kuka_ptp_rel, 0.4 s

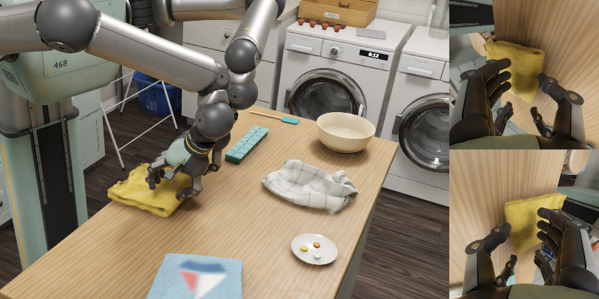R joints 111 -3 -126 78 -69 54 -35, 453 -4 77, -47 -7 -88, -82 -33 47, 43, tips 0 -31 145, 23 30 147, 0 30 147, -23 30 147. L joints 101 35 -107 106 -70 33 3, 415 99 74, -41 -25 -88, 84 28 -47, 44, tips 0 32 145, 23 -30 146, 0 -30 146, -23 -30 147. Torso joints 743. Base. Camera 1120 -639 708, -55 67 -50, 75 65 6

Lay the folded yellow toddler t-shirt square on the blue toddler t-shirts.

R: PTP_REL {A1 -0.78, A2 -0.41, A3 -0.46, A4 -0.79, A5 0.33, A6 -0.26, A7 -0.19}
R: GRIP(43.7)
L: PTP_REL {A1 -0.79, A2 -0.16, A3 -0.37, A4 -0.46, A5 0.39, A6 -0.67, A7 -0.44}
L: GRIP(44.2)
